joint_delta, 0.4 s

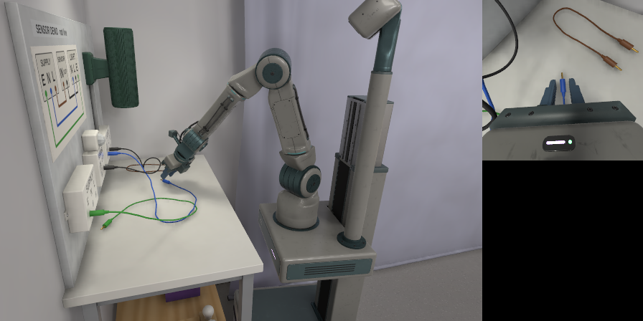R joints -29 16 -47 130 -76 8 104, 518 -185 38, 49 -45 -75, -69 -73 -1, 25. Torso joints 360. Base. Camera 411 929 507, -15 -93 -35, -99 14 3

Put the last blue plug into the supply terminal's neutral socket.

R340690253502454290633500 B500500500
